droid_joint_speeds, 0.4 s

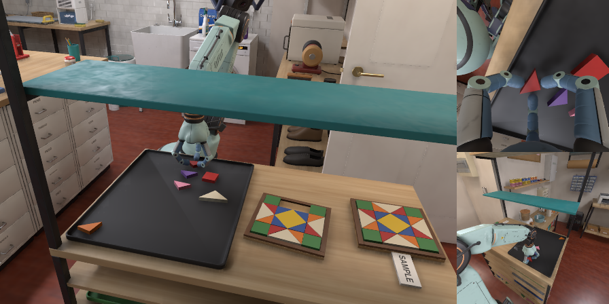R joints 92 -2 121 16 62 -12, 29 -345 13, 0 0 -100, 4 -100 0, 30, tips 0 -24 132, 20 11 132, -20 11 132. Torso joints 50. Base. Camera 304 -1233 547, -16 87 -47, 98 21 4

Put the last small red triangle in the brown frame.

[0.00, 0.00, 0.01, 0.00, -0.01, 0.00, 0.83, 0.000, 0.001, 0.002, -0.003, -0.001, 0.002, 0.003, -0.002, 0.002, 0.000, 0.000, 0.000, 0.000]
